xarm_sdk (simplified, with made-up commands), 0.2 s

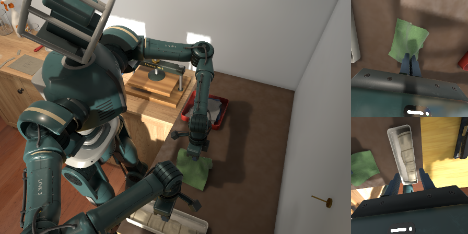R 406 -235 218, -1 1 -100, 1 -100 -1, 50. L 420 39 118, 1 1 -100, 1 100 1, 4. Base. Camera 529 -540 1017, -21 63 -75, 95 33 1
right.set_servo_cartesian([406.1, -235.5, 218.5, -179.5, 0.4, 0.3])
right.set_gripper_position(385)
left.set_servo_cartesian([419.9, 38.8, 117.8, 179.4, 0.3, 179.4])
left.set_gripper_position(28)
base.move(0.0, 0.0, 0.0)

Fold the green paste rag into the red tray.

right.set_servo_cartesian([406.2, -235.6, 220.0, -179.5, 0.4, 0.3])
left.set_servo_cartesian([419.8, 38.7, 119.3, 179.4, 0.3, 179.5])
left.set_gripper_position(39)
base.move(-0.2, 0.0, 0.0)
